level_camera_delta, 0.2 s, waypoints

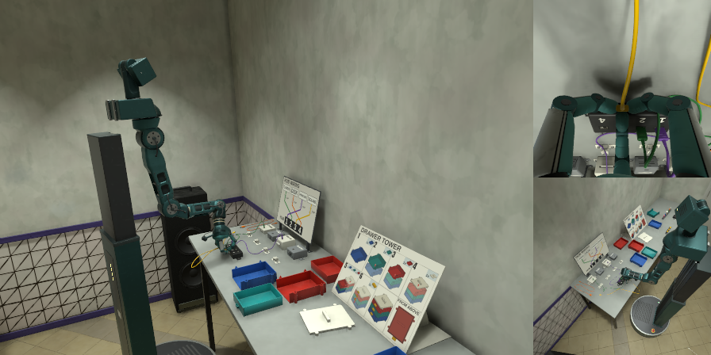R -257 802 1772, 18 98 8, 12 -10 99, 11, tips 0 -15 135, 14 8 135, -8 5 135. Base. Camera 825, -1 23 97, 100 6 0

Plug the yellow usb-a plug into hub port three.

R506496502500500499489t500508496i490493493m508495492
